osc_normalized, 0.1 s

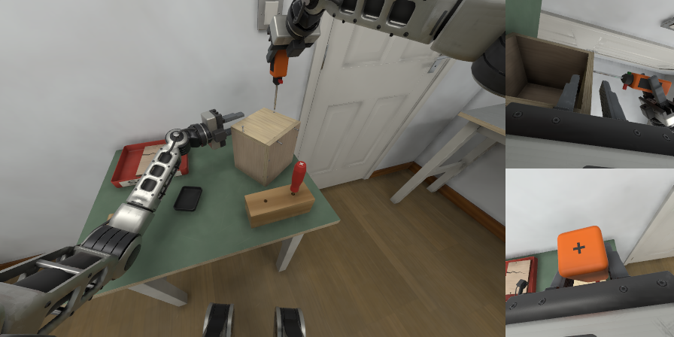R 700 -41 351, 71 27 -65, 35 -94 0, 42. L 629 71 179, 62 -79 0, 1 0 100, 34. Base. Head 3 46. Camera 121 4 475, 70 3 -72, 5 -100 0

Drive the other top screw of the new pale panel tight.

[-0.008, 0.004, 0.030, 0.000, 0.000, 0.000, 0.42, -0.054, 0.074, 0.001, 0.000, 0.000, 0.000, 0.39, 0.000, 0.000, 0.000, 0.000, 0.000]
